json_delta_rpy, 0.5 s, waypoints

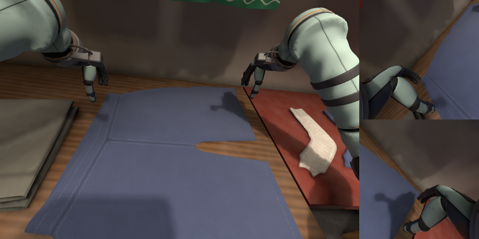R 676 -351 859, -1 0 -100, 98 -22 -1, 60, tips 13 3 105, 17 75 106, 4 76 105. L 693 80 857, 0 0 -100, -98 22 0, 60, tips 13 -3 105, 17 -76 105, 4 -76 105. Base. Head -14 17. Camera 333 -24 1091, 68 -23 -69, -22 -97 11

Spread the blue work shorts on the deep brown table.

{"right": {"position": {"x": 102.5, "y": -13.8, "z": -47.7}, "rotation": {"roll": -0.2, "pitch": -0.6, "yaw": -0.1}, "thumb": {"thumb_x": 0.1, "thumb_y": -0.2, "thumb_z": 0.0}, "index": {"index_x": -0.1, "index_y": -0.1, "index_z": 0.0}, "middle": {"middle_x": 0.0, "middle_y": 0.0, "middle_z": -0.8}}, "left": {"position": {"x": 68.4, "y": -14.9, "z": -47.0}, "rotation": {"roll": -0.1, "pitch": -0.4, "yaw": -0.3}, "grip": 0.75, "thumb": {"thumb_x": 0.1, "thumb_y": 0.3, "thumb_z": 0.0}, "middle": {"middle_x": 0.0, "middle_y": -0.5, "middle_z": 0.0}}, "base": {"forward": 0.2, "left": 0.0, "turn_left": 0.0}, "head": {"pan": 0.1, "tilt": 0.1}}
